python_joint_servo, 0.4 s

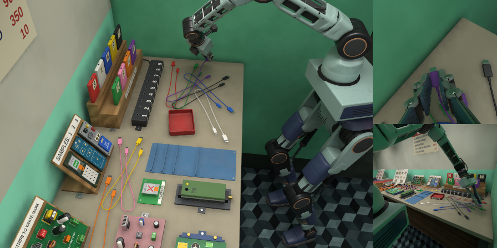R joints 16 56 -19 85 -25 52 -47, 425 -390 84, -38 -44 -81, -62 77 -13, 15. Torso joints 397. Base. Camera 774 960 1044, -13 -69 -71, -98 18 0
arm.servo_j([0.271, 0.976, -0.328, 1.483, -0.429, 0.904, -0.814])
arm.gripper.move(0.015)
torso.move(0.397)
base.move(0.000, 0.000, 0.000)

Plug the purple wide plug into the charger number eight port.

arm.servo_j([0.249, 0.863, -0.378, 1.671, -0.358, 0.435, -0.518])
arm.gripper.move(0.000)
